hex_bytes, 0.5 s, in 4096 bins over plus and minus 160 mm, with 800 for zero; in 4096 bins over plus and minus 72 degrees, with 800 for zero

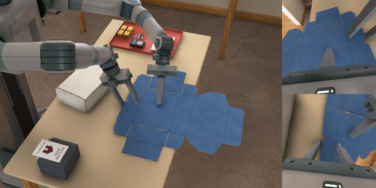R -61 1075 1051, 37 92 -12, 88 -39 -28, 70. L 74 1086 1060, -8 76 -65, -96 12 26, 0. Base. Camera 1106, -1 70 71, 100 1 0

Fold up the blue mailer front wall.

7FFA336E57698027FE743800800800800800800FF7800800800
